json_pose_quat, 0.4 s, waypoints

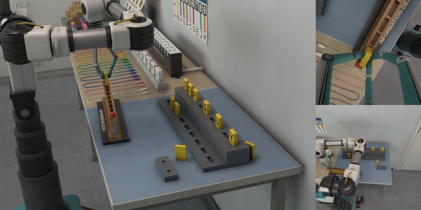R 331 98 153, 5 -1 -100, -100 8 -5, 6, tips 0 -16 199, 6 4 198, -4 4 198. Base. Camera 140 -1666 813, 21 89 -42, 97 -25 -6
{"arm": {"position": [0.331, 0.098, 0.153], "rotation": [0.017, -0.677, 0.736, -0.021], "gripper": 0.006, "thumb": [0.000, -0.016, 0.199], "index": [0.006, 0.004, 0.198], "middle": [-0.004, 0.004, 0.198]}, "base": [0.000, 0.000, 0.000]}

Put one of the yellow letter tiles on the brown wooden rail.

{"arm": {"position": [0.329, 0.098, 0.143], "rotation": [0.007, -0.671, 0.741, -0.029], "gripper": 0.000, "thumb": [-0.001, -0.001, 0.194], "index": [0.000, -0.006, 0.194], "middle": [0.003, -0.008, 0.193]}}
